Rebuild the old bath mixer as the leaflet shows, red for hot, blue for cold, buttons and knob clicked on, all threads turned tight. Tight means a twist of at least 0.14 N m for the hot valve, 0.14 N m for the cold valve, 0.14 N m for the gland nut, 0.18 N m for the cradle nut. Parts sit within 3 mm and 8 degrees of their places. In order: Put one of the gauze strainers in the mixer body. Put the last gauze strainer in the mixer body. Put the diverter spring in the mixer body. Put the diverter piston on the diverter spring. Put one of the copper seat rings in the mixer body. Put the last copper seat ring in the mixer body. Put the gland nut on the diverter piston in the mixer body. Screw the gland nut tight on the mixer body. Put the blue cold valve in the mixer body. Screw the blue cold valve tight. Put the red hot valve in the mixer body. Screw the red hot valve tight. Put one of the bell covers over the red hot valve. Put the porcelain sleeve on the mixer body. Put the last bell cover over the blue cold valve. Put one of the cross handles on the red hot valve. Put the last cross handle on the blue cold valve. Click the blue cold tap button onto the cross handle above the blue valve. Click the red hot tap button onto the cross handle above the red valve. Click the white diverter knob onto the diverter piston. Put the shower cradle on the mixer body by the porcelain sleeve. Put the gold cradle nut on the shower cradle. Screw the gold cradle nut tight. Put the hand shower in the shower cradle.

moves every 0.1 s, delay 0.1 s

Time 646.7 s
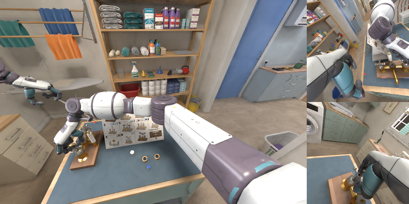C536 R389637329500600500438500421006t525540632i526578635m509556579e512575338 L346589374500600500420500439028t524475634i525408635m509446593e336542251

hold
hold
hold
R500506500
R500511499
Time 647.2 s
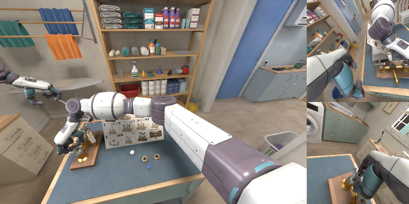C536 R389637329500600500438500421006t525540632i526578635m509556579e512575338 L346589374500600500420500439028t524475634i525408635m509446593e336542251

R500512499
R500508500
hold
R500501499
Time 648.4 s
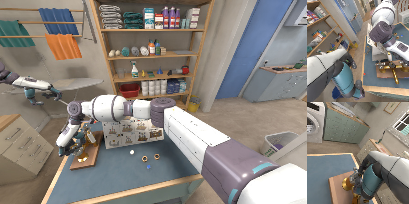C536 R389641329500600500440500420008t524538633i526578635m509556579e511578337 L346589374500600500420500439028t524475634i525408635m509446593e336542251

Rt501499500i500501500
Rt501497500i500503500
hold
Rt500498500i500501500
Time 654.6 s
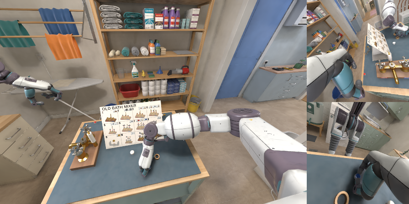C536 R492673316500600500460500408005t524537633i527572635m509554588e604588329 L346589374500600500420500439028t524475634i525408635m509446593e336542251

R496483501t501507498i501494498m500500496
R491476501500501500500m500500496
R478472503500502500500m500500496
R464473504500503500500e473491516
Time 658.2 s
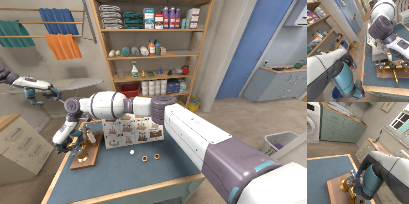C536 R388636329500600500435500424005t524538634i527572636m509555579e512575338 L346589374500600500420500439028t524475634i525408635m509446593e336542251

R500503500
hold
hold
R500504500
R500506500
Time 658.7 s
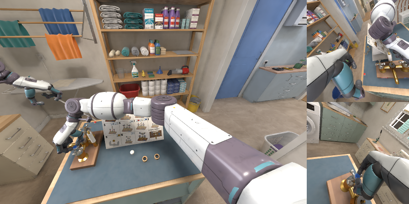C536 R388637329500600500435500424005t524538634i527572636m509555579e512576338 L346590374500600500420500439028t524475634i525408635m509446593e336542251

R500506500
R500505500
hold
R500505500
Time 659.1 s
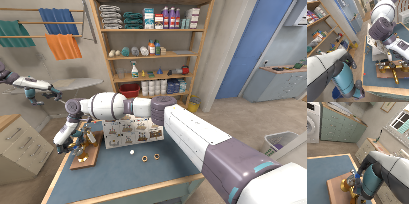C536 R388637329500600500435500424005t524538633i527572636m509555579e512576338 L346589374500600500420500439028t524475634i525408635m509446593e335542251

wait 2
R501502500
R501500500
R500499500
R500498500
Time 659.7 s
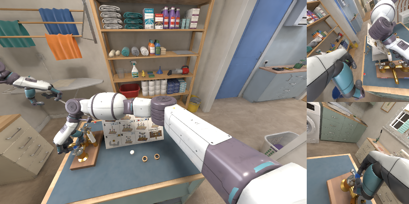C536 R388637329500600500435500424005t524538633i527572636m509555579e512576338 L346590374500600500420500439028t524475634i525408635m509446593e336542251

hold
hold
hold
hold
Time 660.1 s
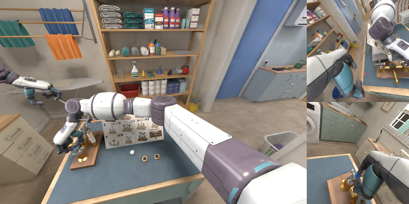C536 R388637329500600500435500424005t524538634i527572636m509555579e512576338 L346589374500600500420500439028t524475634i525408635m509446593e336542251

Rt501506497i501494497
R501499500500499500500t500500499i500499500
R501499500500498500500t500499500i500501500
R500499500500498500500
Rt500498500i500501499
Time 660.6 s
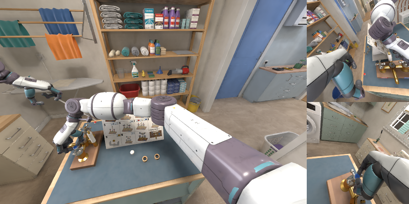C536 R388637329500600500437500423006t524538633i527573637m509555579e512576338 L346589374500600500420500439028t524475634i525408635m509446593e336542251

Rt500498500
Rt500495500i499505500m500500501
Rt500495500i499509500m500499507
Rt500497500m500498509
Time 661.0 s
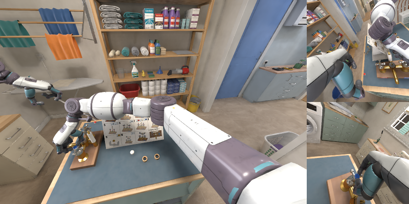C536 R388637329500600500437500422009t524536634i527574636m509555579e511576338 L346589374500600500420500439028t524475634i525408635m509446593e336542251

Rt501500500m500498509 Lt500499500i500501500
R502494501t501502500i500501500m500500507 L502506503t500495500i500504500
R504484501m500501505e506489506 L504514508t500494500i501505500
R516478503500502500500e520486511 L508526514i501505500
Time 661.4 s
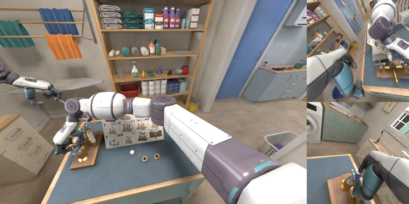C536 R388637329500600500437500422014t524533634i526582636m509553588e512576338 L346589374500600500420500439027t524475634i525409635m509446593e336542251

R531478504500505500500t500501500e537487515 L511535519i501505500
R545481507499507500500m499500501e552490517 L514542523t500498500
R552483508499508500500e559491516 L516545525
R556486508499508500500m500500501e562493513 L516547526
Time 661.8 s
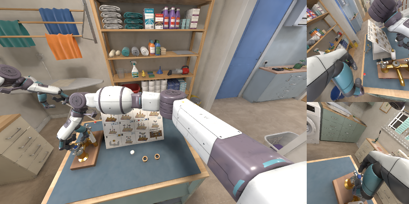C536 R399627331500600501433501426013t524535634i526582636m509554592e525570343 L350603381500600500420500439018t524469634i526416635m509446593e339546258

R556487507499508500500e563493510 L514546526t500500499i500503499m500500499
R555487507499508500500e562492506 L514546525i499500500m500500501
R555488507499509499500e562493502 L514548525i500501500m500500501
R556488507499509499500e561492499 L515547526t500497499i500503499m500500498
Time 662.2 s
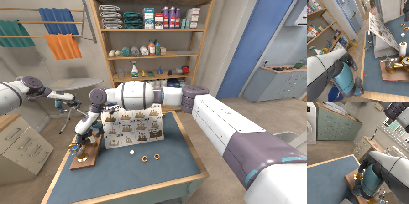C536 R422622333500600501425500434013t524535634i526582636m509554593e551567347 L356622391500600499420499439016t524468633i526418635m509446592e344554269

R557489507499508499500e561492496 L515547526t500499500i500499500m500500499
R557490507499508500500e560492493 L515548526t500499501m499500500
R556489508499509500500e560492489 L514548526m500500501
R555489508499509499500e559491486 L513545523m500500501
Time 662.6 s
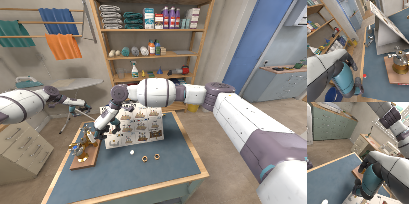C536 R444617336500600501417500444013t524535634i526582636m509554593e576563345 L362641402500600499420500439015t524467633i526418635m508446592e354563282

R555489507499508499500e557492483 L511543519
R555489507499508499500e556492480 L507537513
R556489507499508499500e556492477 L504530508
R556489507500508499500e555491474 L501519503501499501500
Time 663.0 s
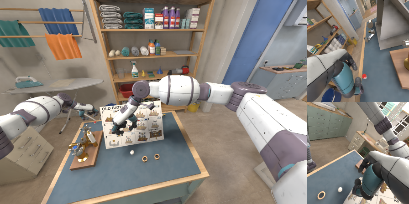C536 R464613338500600500412500453013t524535634i526582636m509554593e600560338 L366657409500600499420500439015t524467634i526417635m508446593e366574293

R556490507500508500500e553491471 L500512500
R555490507500509500500e552491468 L500505500
R555489507499509499500e549492466 L500502500
R555489507499508499500e546492464
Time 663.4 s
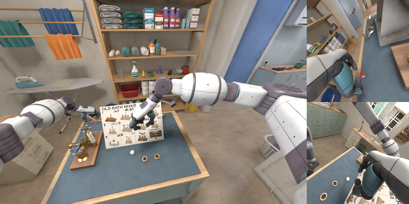C536 R487609341499600501407500464013t524535634i526582636m509554593e622556326 L367664411500600500421500439015t524467634i526417635m508446593e369577295

R556489508499508499500e544491462
R556490508500509499500e542491460
R555490507500509499500e539492459
R555489507500508499500e536492458
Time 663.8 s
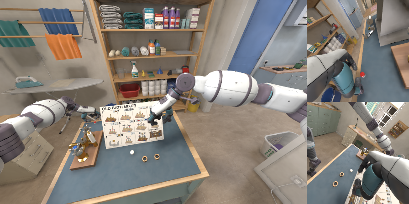C536 R512604344500600500403500478013t524535634i526582636m509554593e641553310 L367665411499600500421500439015t524467634i526417635m508446593e369577295

R555488507499508499500e533491457
R556489508499509500500e530492456
R556490508500509500500e527492456
R556490508500508499500
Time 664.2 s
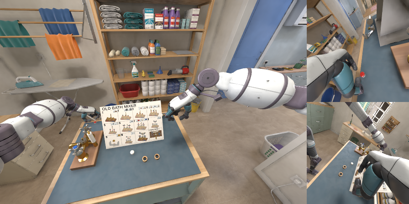C536 R535599347499600500401499490013t524535634i526582636m509554593e655550292 L367664411499600500421500439015t524467634i526417635m508446593e369577295

R555489507500508499500
R555489507500508499500
R555490507499509499500
R552490507499508499500
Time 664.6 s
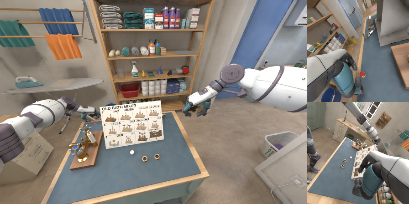C536 R558595349499600501400499501013t524535634i526582636m509554593e664547274 L367664411499600500421500439015t524467634i526417635m508446593e369577295

R548490507500507499500
R539492506500506499500
R531494504500505499500
R520496503500503499500
